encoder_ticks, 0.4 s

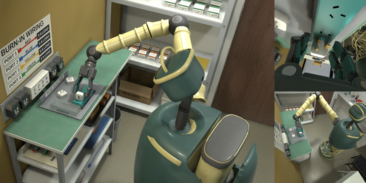R joints 129 45 39 105 -20 -53 92, 695 -149 67, -16 65 -75, -97 -26 -1, 60. Torso joints 516. Base. Camera -232 854 1203, 39 -67 -63, -82 -56 9
3512,2560,2497,3243,1816,1449,3095,60,516,0,0,2048

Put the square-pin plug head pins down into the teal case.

3562,2504,2470,3263,1714,1459,3199,60,516,0,0,2048
